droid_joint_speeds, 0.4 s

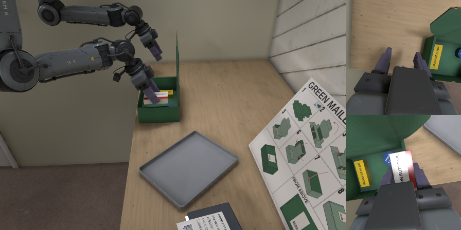R joints -10 27 -42 108 32 -65 33, 380 -197 940, 46 -13 -88, -28 -96 -1, 49. L joints -5 7 -19 100 -4 -64 10, 471 126 962, 46 -12 -88, -26 -96 0, 57. Torso joints 661. Base. Camera 230 -1010 1455, 21 78 -59, 96 -28 -3

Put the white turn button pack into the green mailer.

[0.50, -0.41, -0.54, -0.55, 0.32, -0.11, -0.02, 0.58, 0.00, 0.00, -0.01, 0.00, 0.01, 0.00, 0.00, 0.39, 0.000, 0.000, 0.000, 0.000]
